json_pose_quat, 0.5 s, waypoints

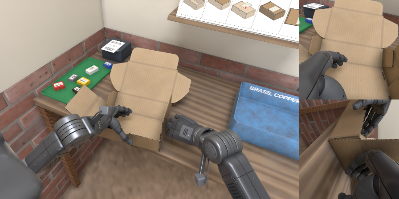R 594 -128 44, 67 3 -74, 2 100 5, 40, tips 15 20 124, 21 74 126, 4 75 125, -13 75 122, -28 77 109. L 545 46 55, 36 -62 -70, -88 -46 -4, 96, tips 15 18 120, 21 -112 121, 4 -112 122, -12 -113 118, -28 -108 100. Base. Camera 124 -168 614, 69 24 -68, 37 -93 4
{"right": {"position": [0.594, -0.128, 0.044], "rotation": [0.357, 0.018, 0.934, 0.021], "gripper": 0.040, "thumb": [0.015, 0.020, 0.124], "index": [0.021, 0.074, 0.126], "middle": [0.004, 0.075, 0.125], "ring": [-0.013, 0.075, 0.122], "little": [-0.028, 0.077, 0.109]}, "left": {"position": [0.545, 0.046, 0.055], "rotation": [0.185, 0.785, -0.483, 0.341], "gripper": 0.096, "thumb": [0.015, 0.018, 0.120], "index": [0.021, -0.112, 0.121], "middle": [0.004, -0.112, 0.122], "ring": [-0.012, -0.113, 0.118], "little": [-0.028, -0.108, 0.100]}, "base": [0.000, 0.000, 0.000]}

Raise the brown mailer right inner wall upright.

{"right": {"position": [0.599, -0.192, 0.060], "rotation": [0.358, 0.019, 0.933, 0.020], "little": [-0.028, 0.076, 0.109]}, "left": {"position": [0.545, 0.046, 0.054], "rotation": [0.187, 0.784, -0.482, 0.343], "index": [0.021, -0.111, 0.121], "little": [-0.029, -0.113, 0.095]}}
